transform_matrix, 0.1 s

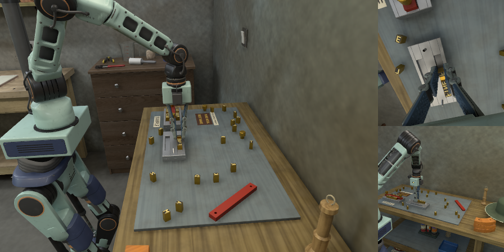R 468 -45 61, 0 0 -100, 100 0 0, 15. Base. Camera 460 -929 517, 5 90 -44, 100 -7 -3
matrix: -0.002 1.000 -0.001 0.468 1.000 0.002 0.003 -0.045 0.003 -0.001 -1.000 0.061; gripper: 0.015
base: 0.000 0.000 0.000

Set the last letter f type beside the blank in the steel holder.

matrix: -0.001 1.000 -0.001 0.468 1.000 0.001 0.002 -0.047 0.002 -0.001 -1.000 0.058; gripper: 0.009
